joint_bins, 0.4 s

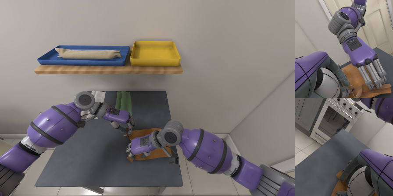R joints 52 31 -59 108 65 -58 -38, 345 40 17, -1 14 -99, -3 99 14, 23, tips 15 29 124, 21 66 125, 4 67 125, -13 67 122. L joints 55 39 -37 95 94 -75 -57, 427 92 87, -14 -24 -96, -4 97 -24, 0, tips 16 -42 123, 21 -56 125, 5 -55 125, -13 -52 122. Torso joints 436. Base. Head 0 45. Camera 166 0 561, 71 0 -70, 0 -100 0

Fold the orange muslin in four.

130 123 126 128 120 124 136 107 128 122 127 128 131 128 128 131 128 128 131 128 128 128 128 128 128 128 128 0 128 128 128 128 128 128 128 128 128 128 128 128 128 128 128 128 128 128
